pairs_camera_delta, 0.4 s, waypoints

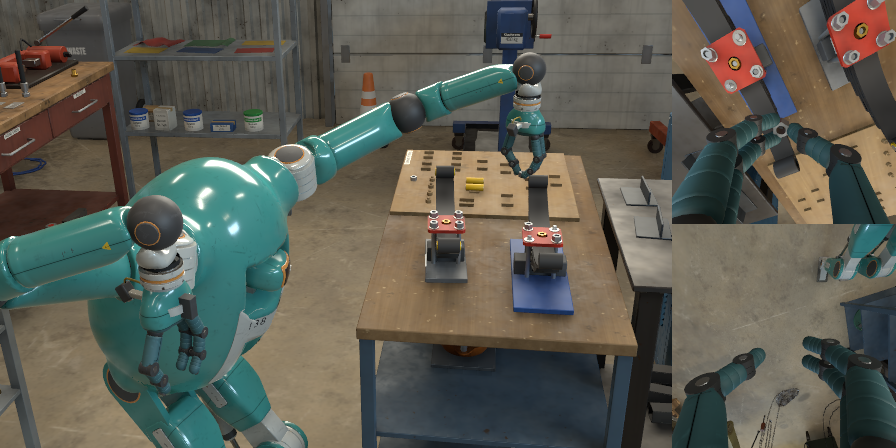R -227 211 1138, 3 91 41, 42 -39 82, 40, tips 0 -29 145, 12 28 146, -12 28 146. L 429 -126 1851, 3 91 42, -78 -24 57, 6, tips 0 12 145, 12 -13 146, -12 -10 147. Base. Camera 886, -4 -91 -41

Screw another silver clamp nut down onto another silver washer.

R: position x=+0 y=+0 z=+0 grip=+1 thumb thumb_x=+0 thumb_y=+0 thumb_z=+0 index index_x=+0 index_y=+0 index_z=+0 middle middle_x=+0 middle_y=+0 middle_z=+0 | L: position x=+52 y=+74 z=-45 rotation rx=+0.1 ry=+0.2 rz=-0.4 grip=-6 thumb thumb_x=+0 thumb_y=-13 thumb_z=-6 index index_x=+0 index_y=+11 index_z=-4 middle middle_x=+0 middle_y=+11 middle_z=-5 | base forward=+0 left=+0 turn_left=+0.0
